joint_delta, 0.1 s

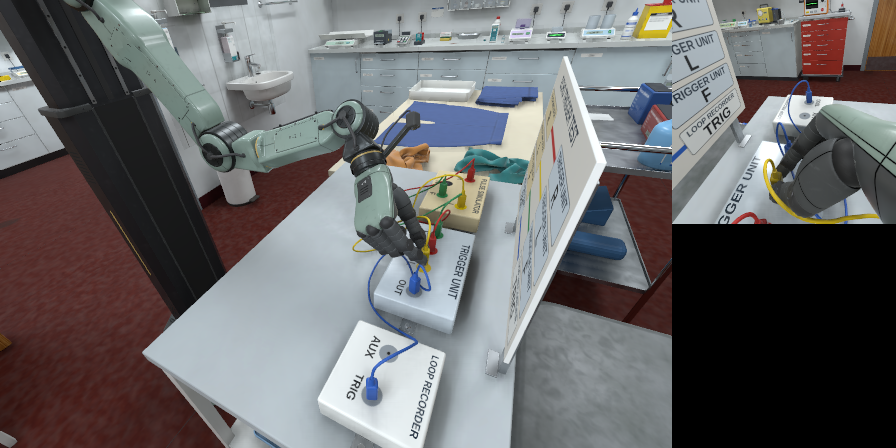R joints -5 28 81 -38 -76 107, 799 -58 77, 64 6 -76, 3 -100 -5, 1, tips 18 42 149, 21 69 151, 8 54 75, -14 52 67. Torso joints 660. Base. Camera 883 -455 433, -42 69 -59, 88 47 -8

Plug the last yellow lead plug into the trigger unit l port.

R500500498500501500499t503519494i504479492m500500500r500499501 B500500500
